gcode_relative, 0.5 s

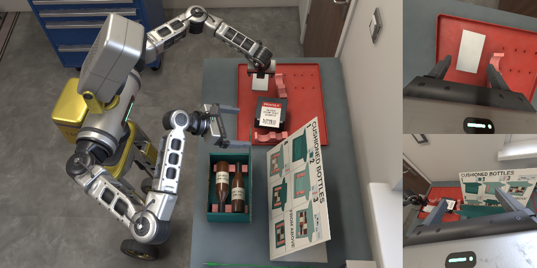R 481 -20 412, 78 37 -50, 42 -91 0, 110. L 483 459 82, -4 36 -93, 100 10 0, 82. Base. Camera 587 -654 1438, -18 49 -85, 97 23 -7

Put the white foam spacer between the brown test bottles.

T2 G91 G1 X-1.7 Y14.6 Z-35.9
